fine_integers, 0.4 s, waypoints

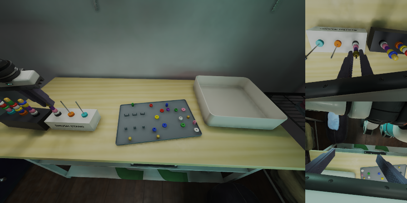R 201 -280 355, 0 0 -100, 0 100 0, 128. L 451 517 153, 20 5 -98, -25 97 0, 19. Base. Camera 152 9 505, 71 8 -70, 11 -99 0
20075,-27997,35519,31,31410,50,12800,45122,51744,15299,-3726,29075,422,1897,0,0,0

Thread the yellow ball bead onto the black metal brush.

20073,-28031,35520,30,31411,50,12800,45118,51741,15141,-3729,29064,400,3297,-13,1,0
